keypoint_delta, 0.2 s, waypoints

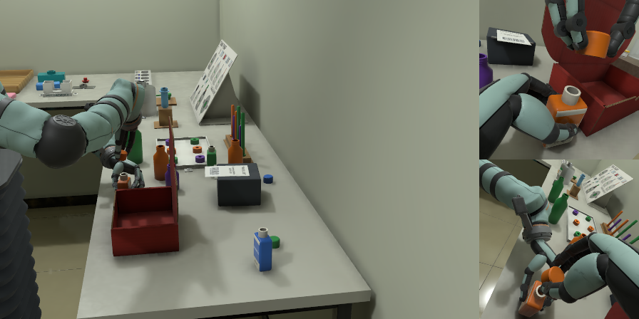R -296 460 1319, -28 96 4, 17 1 98, 20, tips 13 22 105, 18 54 105, 4 55 105. L -293 559 1317, -1 50 -86, -100 0 2, 23, tips 13 -21 105, 18 -57 105, 3 -57 105. Base. Camera 1383, 0 34 94, 100 0 0

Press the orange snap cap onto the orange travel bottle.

R500520499502499517497499486t501512497i500494498m500496499 L500500500515500499485500499t501488497i500509498m500504498 B500500500
